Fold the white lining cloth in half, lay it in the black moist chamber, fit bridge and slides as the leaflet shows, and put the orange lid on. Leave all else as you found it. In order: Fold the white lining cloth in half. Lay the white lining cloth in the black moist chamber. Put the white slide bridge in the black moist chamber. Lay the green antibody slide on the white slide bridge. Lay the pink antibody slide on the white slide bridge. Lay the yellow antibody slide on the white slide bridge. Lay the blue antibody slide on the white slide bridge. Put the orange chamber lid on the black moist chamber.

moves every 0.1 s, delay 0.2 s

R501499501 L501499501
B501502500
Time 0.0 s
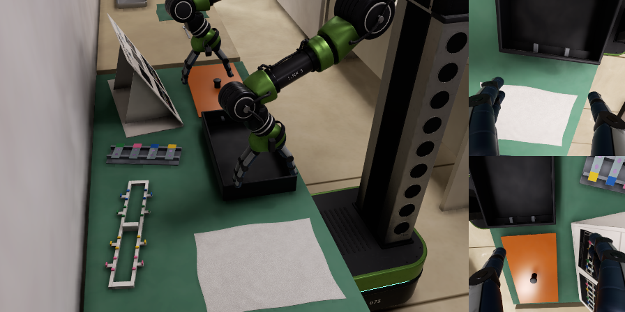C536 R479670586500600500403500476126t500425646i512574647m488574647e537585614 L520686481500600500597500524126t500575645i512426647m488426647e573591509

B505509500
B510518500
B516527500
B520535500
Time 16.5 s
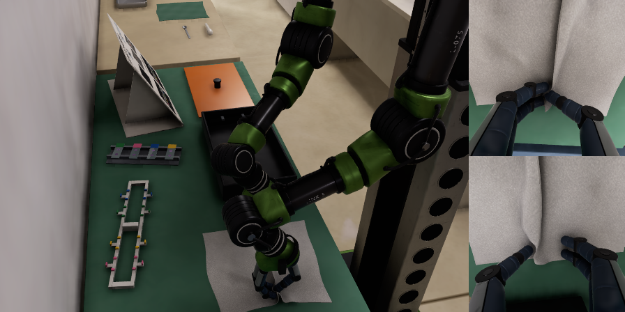C536 R515711458497600500402497481044t500469645i512530647m488530647e544614517 L522711413500600500598500519000t500505639i512495644m488494643e580619432

hold
R501501501
R501502501t500499500
R501503500
Rt500498500
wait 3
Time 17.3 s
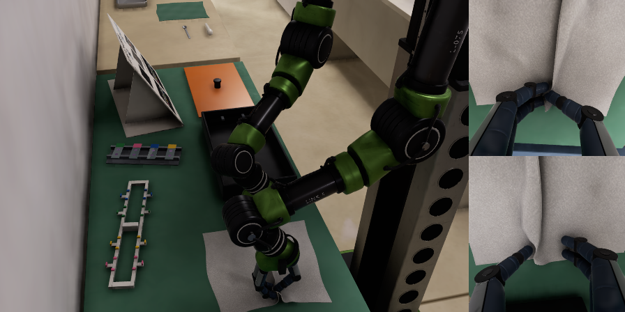C536 R515711458497600500402497481044t500469645i512530647m488531646e544614517 L522711413500600500598500519000t500505639i512495644m488494643e580619432

Rt500504501i500494500m500495500
hold
Ri500494499m500495500
Rt500505500i500494500m500495500
Rt500501500i500495500m500495500
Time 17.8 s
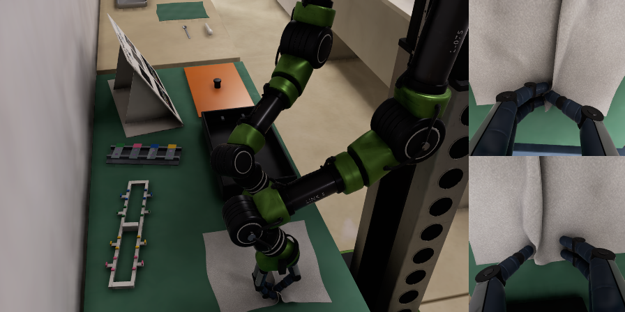C536 R515711458498600500402498481039t500471645i512527647m488527646e544614517 L522711413500600500598500519000t500505639i512495644m488494643e580619432

R499503500i500495500m500495500
Ri500495500m500495500
Ri500495500m500495500
Rt500501500i500495500m500495500
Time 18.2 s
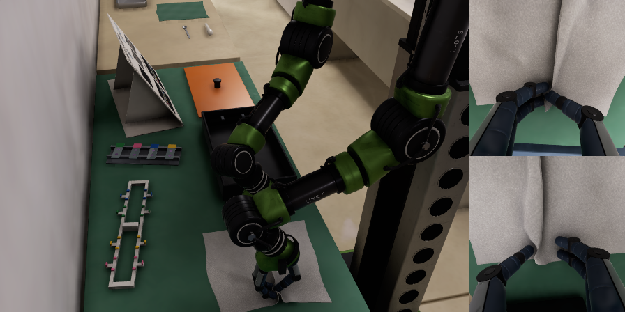C536 R515711458498600500402498481034t500471646i512521647m488523646e544614517 L522711413500600500598500519000t500505639i512495644m488494643e580619432

Rt500501500i500495500m500495500
Rt500500501i500495500m500495500
Rt500500501i500495500m500495500
Ri500495500m500495500
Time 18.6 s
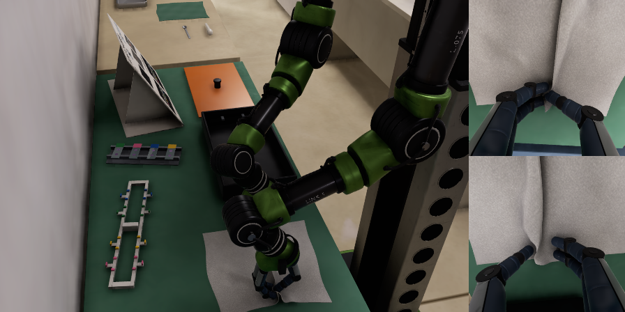C536 R515711458498600500402498481028t500471645i512515647m488516646e543614516 L522711413500600500598500519000t500505639i512495644m488494643e580619432

Ri500495500m500495500
Ri500494500m500495500
Ri500494500m500495500
Ri500494500m500495500
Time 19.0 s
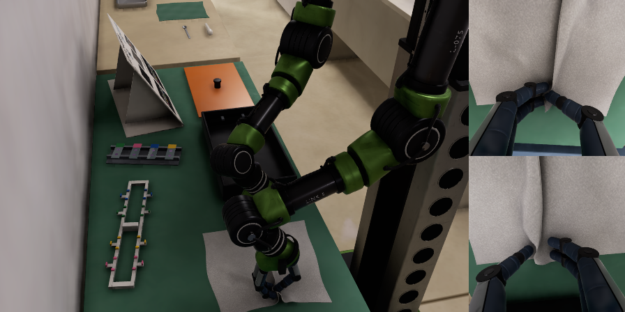C536 R515711458498600500402498481022t500470646i512509647m488510647e543614516 L522711413500600500598500519000t500505639i512495644m488494643e580619432

Ri500494500m500495500
Rm500495500
Rt500507498i500494497m500496498
Rt500521493i500485491m500487493
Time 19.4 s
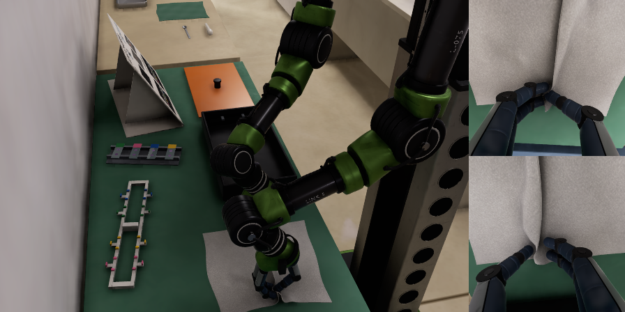C536 R515711458498600500402498481017t500470646i512503647m488505647e543614516 L522711413500600500598500519000t500505639i512495644m488494643e580619432

Rt500532486i500478486m500480487
Rt500531485i500479487m500479487
Rt500527487i500481488
Rt500526488m500483490
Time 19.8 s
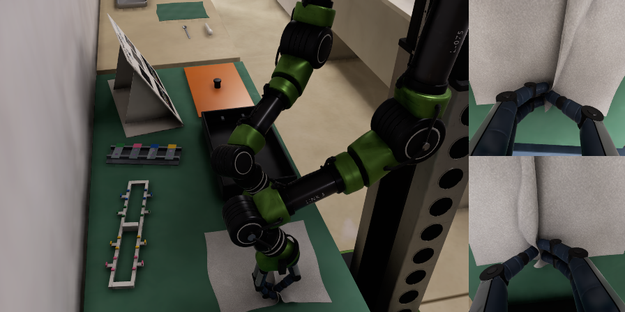C536 R515711458497600500402497481000t500480643i512495643m488496643e544614516 L522711413500600500598500519000t500505639i512495644m488494643e580619432

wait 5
R500501501
hold
hold
R500502501
hold
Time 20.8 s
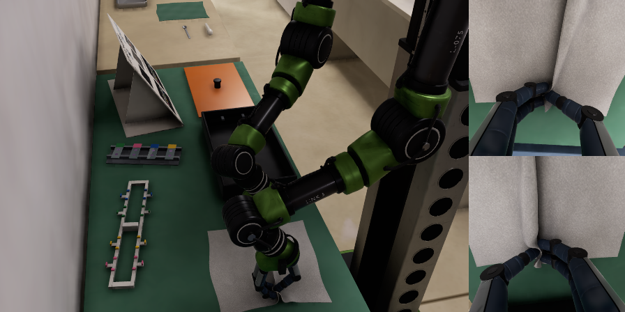C536 R515712458497600500402497481000t500481642i512495643m488494642e544614517 L522711413500600500598500519000t500505639i512495644m488494643e580619432

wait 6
R500501501
R500500501
R501499501 L501501501
R501498501 L501500501
L501498501
R500497501 L502497500
R500496501m500483489 L501496500
